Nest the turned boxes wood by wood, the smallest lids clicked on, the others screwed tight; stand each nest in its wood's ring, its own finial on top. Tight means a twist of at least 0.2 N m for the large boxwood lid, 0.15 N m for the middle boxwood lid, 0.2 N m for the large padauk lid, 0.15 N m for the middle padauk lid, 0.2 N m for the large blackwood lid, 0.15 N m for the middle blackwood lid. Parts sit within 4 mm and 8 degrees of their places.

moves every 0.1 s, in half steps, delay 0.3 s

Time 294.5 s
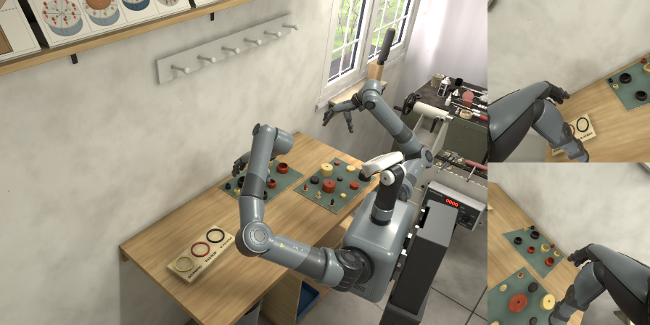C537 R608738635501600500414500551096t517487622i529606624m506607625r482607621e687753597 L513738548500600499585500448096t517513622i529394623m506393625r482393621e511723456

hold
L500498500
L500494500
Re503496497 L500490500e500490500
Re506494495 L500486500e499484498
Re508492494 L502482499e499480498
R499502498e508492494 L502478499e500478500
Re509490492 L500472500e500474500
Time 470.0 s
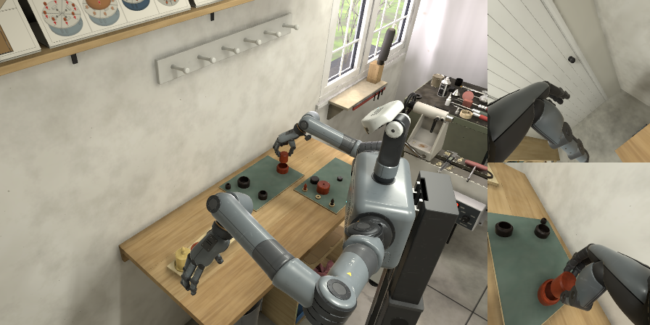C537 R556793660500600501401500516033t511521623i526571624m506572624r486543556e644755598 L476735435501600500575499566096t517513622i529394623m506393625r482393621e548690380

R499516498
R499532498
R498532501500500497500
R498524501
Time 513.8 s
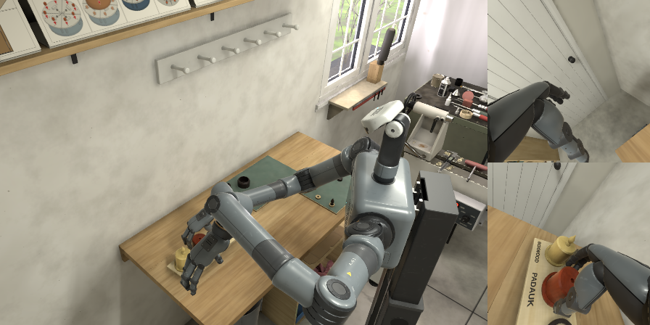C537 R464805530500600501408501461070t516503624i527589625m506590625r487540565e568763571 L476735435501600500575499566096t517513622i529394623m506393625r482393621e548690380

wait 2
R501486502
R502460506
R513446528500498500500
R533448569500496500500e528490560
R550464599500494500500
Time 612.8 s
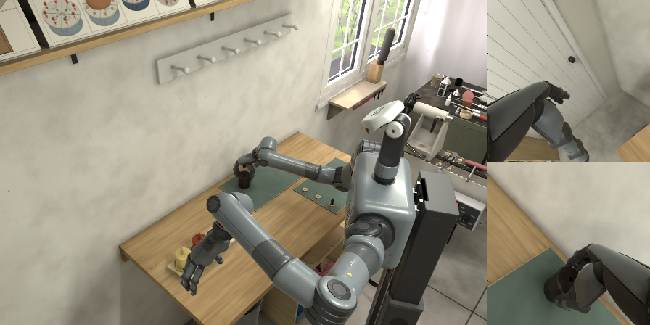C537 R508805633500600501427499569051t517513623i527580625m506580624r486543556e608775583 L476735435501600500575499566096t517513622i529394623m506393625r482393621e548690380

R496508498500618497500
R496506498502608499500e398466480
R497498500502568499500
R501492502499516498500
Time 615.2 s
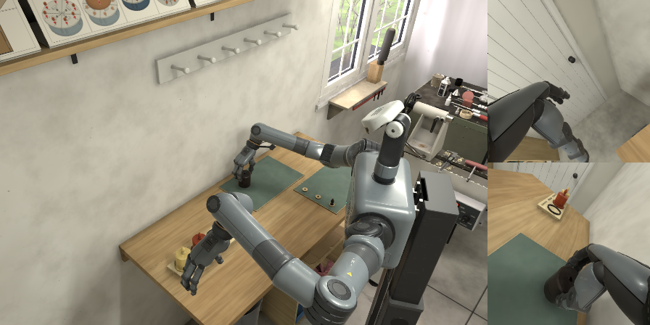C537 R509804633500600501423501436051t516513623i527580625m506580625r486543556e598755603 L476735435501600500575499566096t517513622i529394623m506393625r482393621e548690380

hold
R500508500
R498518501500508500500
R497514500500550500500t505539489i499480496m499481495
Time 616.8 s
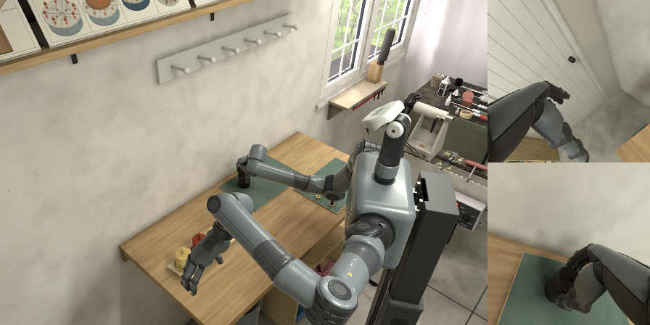C537 R508806633499600501475498597051t516513623i527580624m506580624r486543556e599776577 L476735435501600500575499566096t517513622i529394623m506393625r482393621e548690380

R499494498499516498500
R501492502500456500500
R506494501500408500500
R506496498500388500500 L506498501
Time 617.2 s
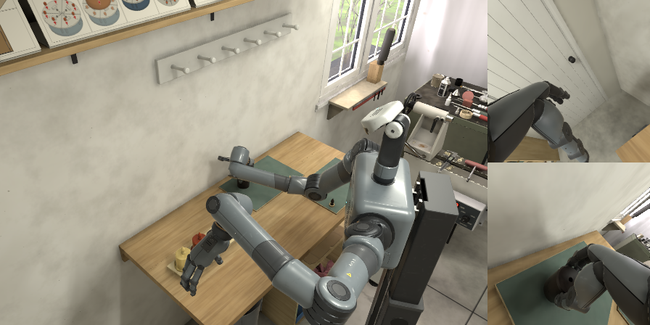C537 R507805633500600501534499594051t518513624i527580625m506579624r486543556e580771571 L476735435501600500575499566096t517513622i529394623m506393625r482393621e548690380

R504496499500384500500t503539489i499480496m499482495e601512542
R500498500500382500500
R500498500498382501500
R501496502500384503500
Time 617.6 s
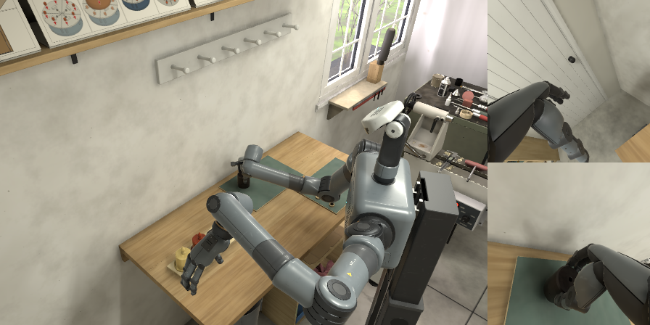C537 R508805633501600501469499595051t519513624i527580625m506579625r486543556e594776574 L476735435501600500575499566096t517513622i529394623m506393625r482393621e548690380

R501496502500384503500
R501496502498384501500
R501496502498384501500
R498496501498384501500 L499500498
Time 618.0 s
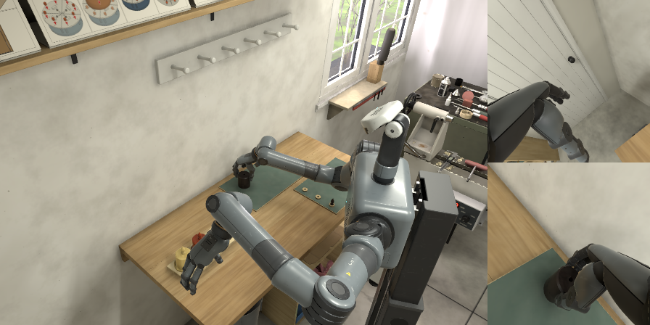C537 R508805633502600502407501536051t518513623i527580624m506580624r486543556e610773587 L476735436501600500575499566096t517513622i529394623m506393625r482393621e548690380

R497496503498392501500t502539490i499480497
R500502503498432501500
R500510500497482500500
R503510497499536498500e527524486 L502500499
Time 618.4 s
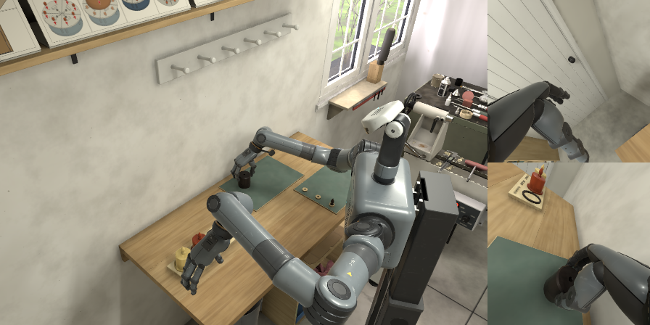C537 R508805633501600503412502452051t518513623i527580624m506580624r486543556e606759601 L476735435501600500575499566096t517513622i529394623m506393625r482393621e548690380

R503510497499578498500
R503510497499594498500
R502510499500596500500
R502510499500596500500e532552451
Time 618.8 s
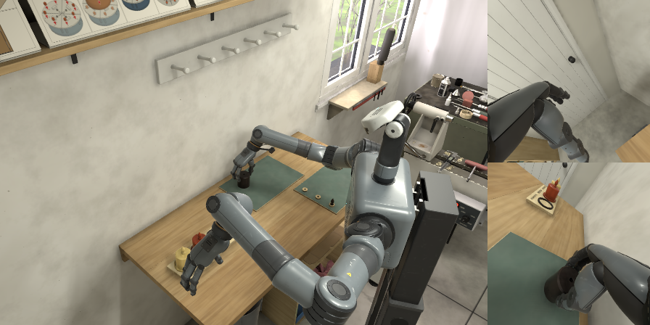C537 R508806633500600502412501453051t515513623i527580625m506580624r486543556e601757602 L476735435501600500575499566096t517513622i529394623m506393625r482393621e548690380

R500510497500596500500t506539489i499481496m499481495e508554440
R499510498500596500500
R499510498499596498500
R499510498499598498500
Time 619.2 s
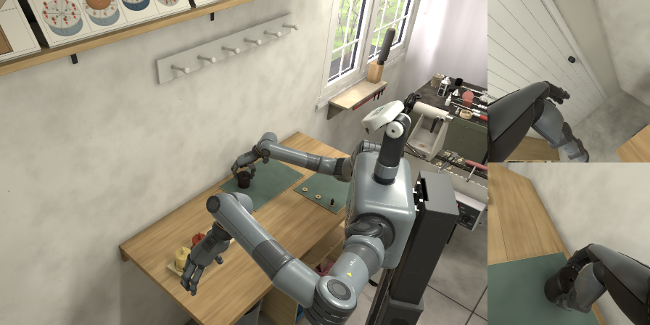C537 R508806633500600501405500531051t515513623i527580625m506580624r486543556e612770591 L476735435501600500575499566096t517513622i529394623m506393625r482393621e548690380

R499512498502592499500
R500512497502556499500
R500512497499520498500t507539490i499480497m499481496
hold
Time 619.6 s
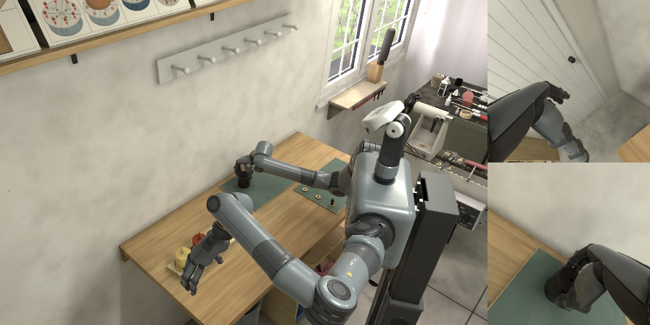C537 R507806633500600502448498585051t515513623i527580624m506580624r486543556e603776579 L476735435501600500575499566096t517513622i529394623m506393625r482393621e548690380

R503510500499502498500
hold
R500512500499504498500
R500514500499518498500
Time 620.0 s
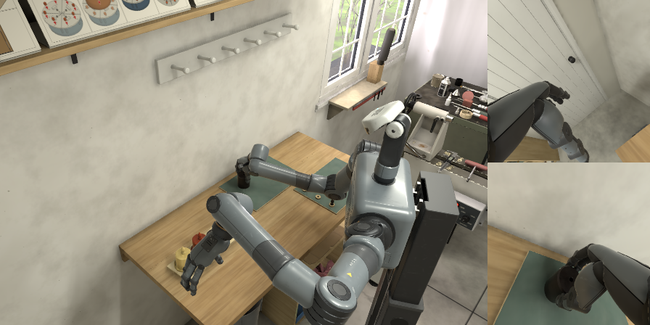C537 R508806633500600502455498589051t516513623i527581624m506580625r486543556e601776578 L476735435501600500575499566096t517513622i529394623m506393625r482393621e548690380

R500516500497532500500 L500500503
R500518500497538500500
R500520500499540498500
R500522500499540498500
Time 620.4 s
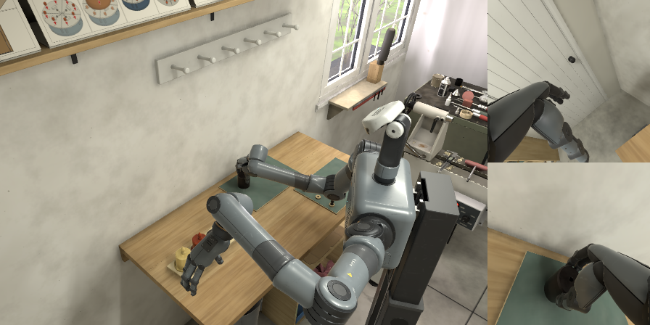C537 R507806633500600502465498594051t516513623i527580624m506580625r486543556e598776576 L476735435501600500575499566096t517513622i529394623m506393625r482393621e548690380

R502524499497538497500
R503526500497538497500
R498504504500494500500t508538490i499480497m499480495
Rt505538490m500480494
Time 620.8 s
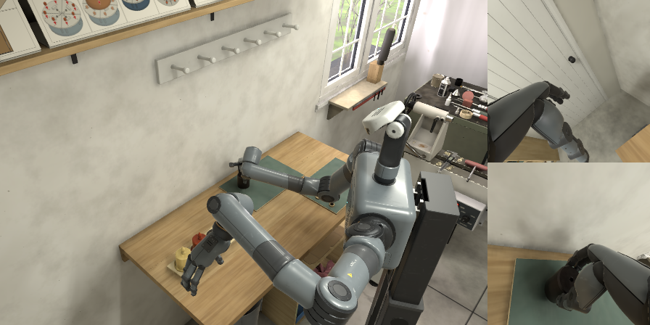C537 R507806633500600502492498600051t515513623i527580624m506581625r486543556e591776573 L477735435501600500575499566096t517513622i529394623m506393625r482393621e548690380

hold
hold
hold
R498488501
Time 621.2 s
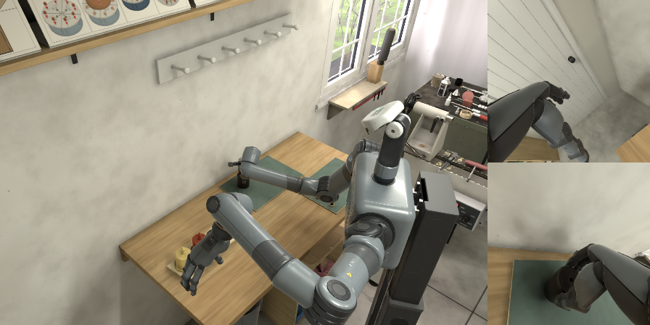C537 R507806633500600502489498599051t517513623i527580625m506580625r486543556e592776573 L476735435501600500575499566096t517513622i529394623m506393625r482393621e548690380

R500472500
R500474503t502539490
hold
R502496499
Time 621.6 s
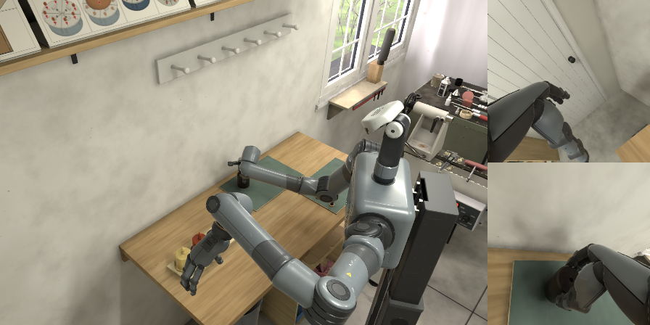C537 R507804633500600502489498599051t516513623i527580625m506580625r486543556e592776574 L476735435501600500575499566096t517513622i529394623m506393625r482393621e548690380

hold
hold
R500470500500496500500
R501436502500488500500
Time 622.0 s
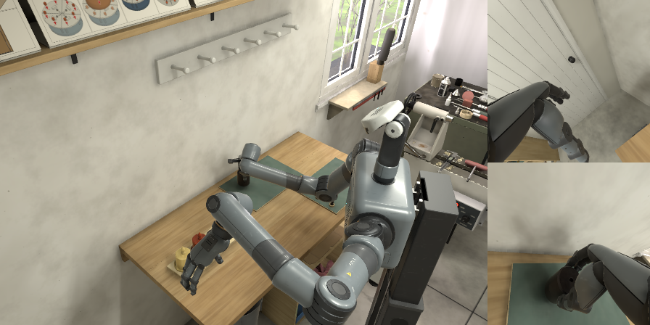C537 R507802633500600502489498599051t513513623i527580625m506580625r486543556e591775574 L476735435501600500575499566096t517513622i529394623m506393625r482393621e548690380

R501404502498462501500
R498386491498434501500e520486540
R486400455500418500500t506539490e521488535
R473432416500414500500
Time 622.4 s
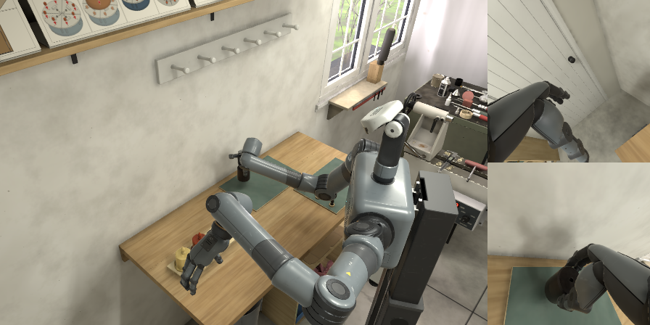C537 R507790633500600502475498597051t513513623i527580625m506580625r486543556e591774577 L476735435501600500575499566096t517513622i529394623m506393625r482393621e548690380

R463466391500414500500
R457486378498412501500
R454496375497412500500
R456498376497414500500
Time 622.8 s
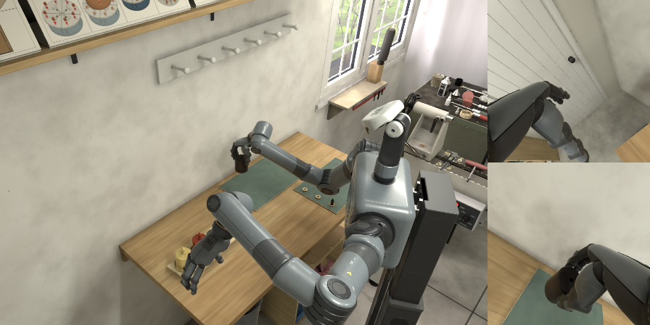C537 R502774617499600502423498563051t514513623i527580625m506580625r486543556e595773581 L476735436501600500575499566096t517513622i529394623m506393625r482393621e548690380

R457500378498414501500
R457500375498412501500
R456498373498412501500
R456498373499414498500
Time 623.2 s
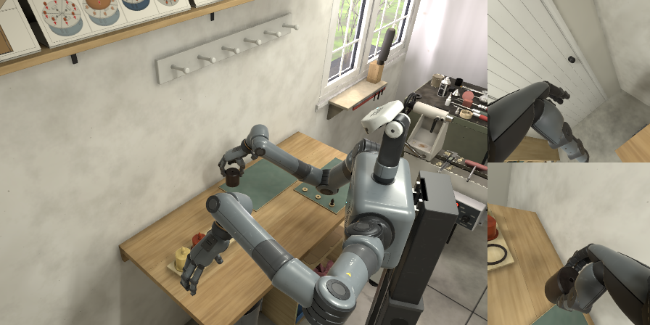C537 R493774593500600501401500510051t514513623i527580625m506580625r486543556e593772581 L476735435501600500575499566096t517513622i529394623m506393625r482393621e548690380

R456504373499414498500
R458518379498412501500
R468552407498412501500t507539490m500481495
R481584438500416500500
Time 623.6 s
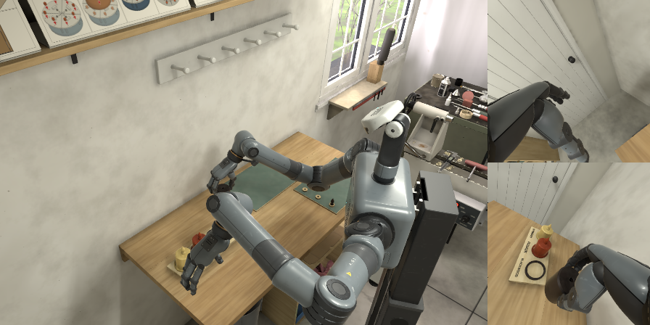C537 R484774566500600501415501447051t514513623i527580625m506580625r486543556e583768581 L476735435501600500575499566096t517513622i529394623m506393625r482393621e548690380

R490586469499432498500
R497570490497452500500
R500540497498474501500
R502516499501490502500
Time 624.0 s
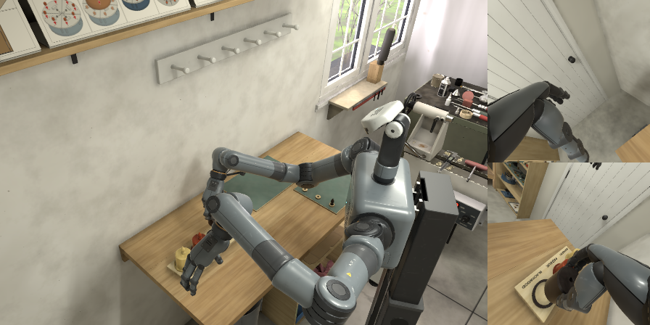C537 R478787548500600501464502407051t515513623i527580625m506580625r486543556e570761577 L476735435501600500575499566096t517513622i529394623m506393625r482393621e548690380

hold
R500500500500500500500
hold
hold
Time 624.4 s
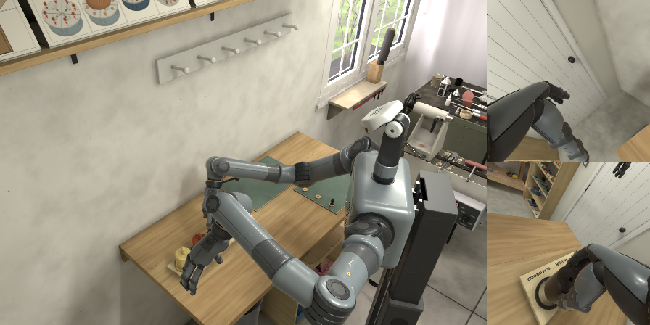C537 R478795548500600501481501402051t515513623i527580625m506580625r486543556e566759575 L476735435501600500575499566096t517513622i529394623m506393625r482393621e548690380

hold
hold
R504498499t504539490
R506498501
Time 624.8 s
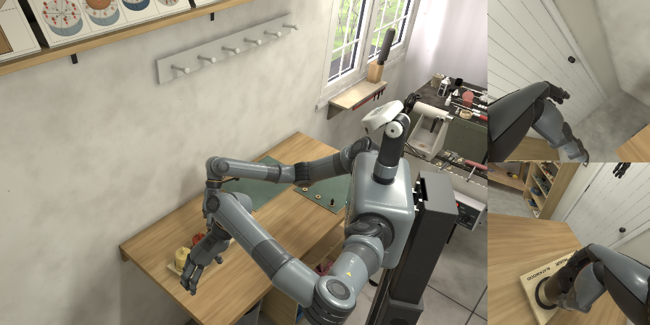C537 R478795548500600501481501402051t515513623i527580625m506580625r486543556e566758575 L476735435501600500575499566096t517513622i529394623m506393625r482393621e548690380

hold
hold
hold
R498518501
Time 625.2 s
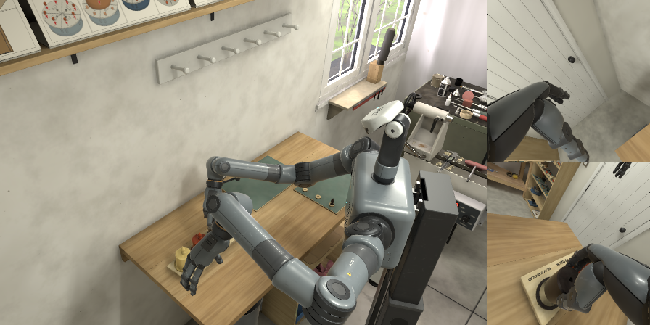C537 R478795548500600501481501402051t515513623i527580625m506580625r486543556e566759575 L476735435501600500575499566096t517513622i529394623m506393625r482393621e548690380

R498534501
R500532500
R500522500
R500516500
R500514500
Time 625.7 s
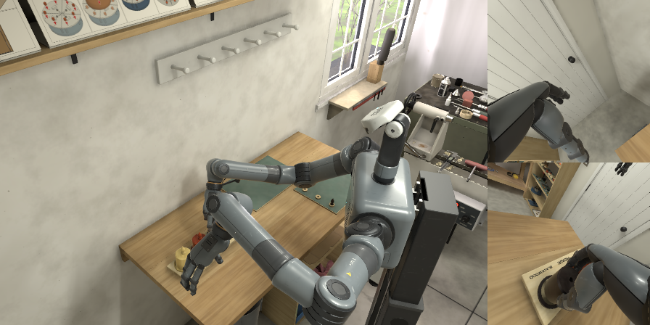C537 R478799548500600501481501402051t515513623i527580625m506580625r486543556e566759575 L476735435501600500575499566096t517513622i529394623m506393625r482393621e548690380

R500510500
R500508500
R500504500
hold
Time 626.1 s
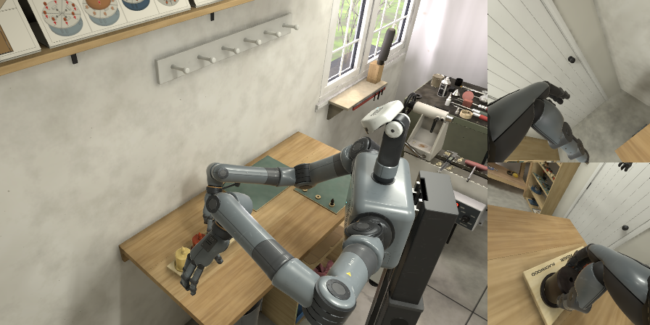C537 R478803548500600501481501402051t515513623i527580625m506580625r486543556e567760574 L476735435501600500575499566096t517513622i529394623m506393625r482393621e548690380

hold
R502504499t502521497i499490499m500490498
Rt501500500i500499500m500499500
Rt500499500i500501500m500501500
R501504502t500499500i500502500m500502500
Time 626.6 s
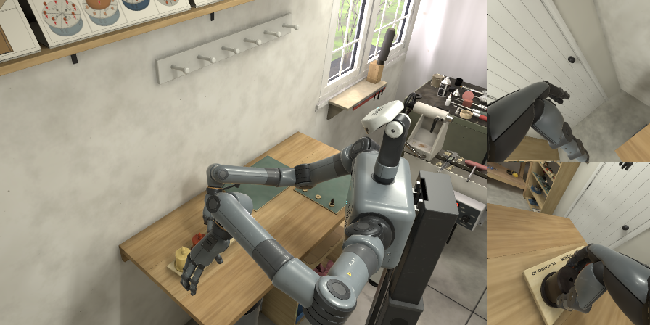C537 R478804548500600501481501402051t515513623i527580625m506580625r486543556e566760574 L476735435501600500575499566096t517513622i529394623m506393625r482393621e548690380

Rt500499500i500503500m500502500
Rt500499500i500503500m500503500
Rt501493500i501508500m500508500r500499504
Rt502493500m500508500r500497506
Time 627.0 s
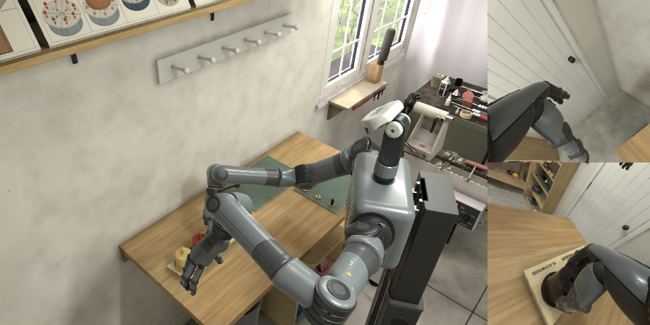C537 R478804548500600501481501402056t514509623i527582625m506582625r486543556e567760574 L476735435501600500575499566096t517513622i529394623m506393625r482393621e548690380

Rt502496500i500503500m500504500r500497507
Rt501500500r500499506
Rm500499500r500500504
R500500500r500501503
